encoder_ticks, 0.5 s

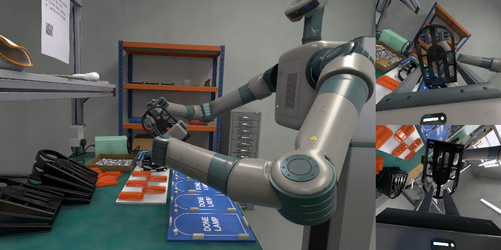R joints 55 37 -57 89 -40 53 -31, 633 -13 241, -5 100 -6, -70 1 71, 31. L joints 42 41 -56 100 142 -43 -40, 567 16 175, 0 -100 0, -70 0 71, 111. Torso joints 653. Base. Camera 531 885 328, -4 -99 -13, -100 3 4
2669,2464,1405,3061,1595,2645,1697,31,2527,2517,1408,3181,3665,1556,1596,111,653,0,0,2048

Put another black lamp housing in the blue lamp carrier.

2682,2453,1381,3065,1598,2619,1697,31,2528,2517,1408,3183,3666,1556,1598,100,652,0,0,2048
